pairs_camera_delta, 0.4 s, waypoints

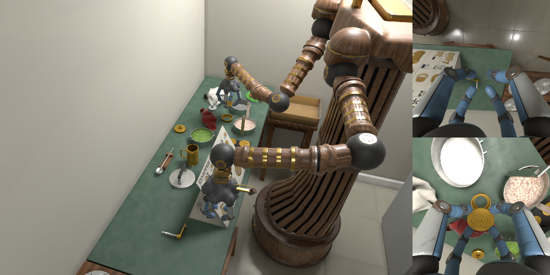R 145 -227 1985, -1 76 65, -37 60 -71, 60, tips 0 -41 179, 39 0 179, 0 39 178, -41 0 178. L 49 274 1135, -1 76 64, 51 56 -65, 40, tips 0 30 179, 29 0 179, 0 -30 179, -29 0 179. Base. Camera 1246, 1 -76 -65

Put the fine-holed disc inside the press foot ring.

R: position x=+1 y=+26 z=+21 rotation rx=+0.1 ry=-0.1 rz=-0.1 grip=-15 thumb thumb_x=+0 thumb_y=+5 thumb_z=-2 index index_x=-8 index_y=+0 index_z=-2 middle middle_x=+0 middle_y=-8 middle_z=-2 ring ring_x=+7 ring_y=+0 ring_z=-2 | L: position x=+0 y=+0 z=+0 grip=-1 thumb thumb_x=+0 thumb_y=+0 thumb_z=+0 index index_x=+0 index_y=+0 index_z=+0 middle middle_x=+0 middle_y=+0 middle_z=+0 ring ring_x=+0 ring_y=+0 ring_z=+0
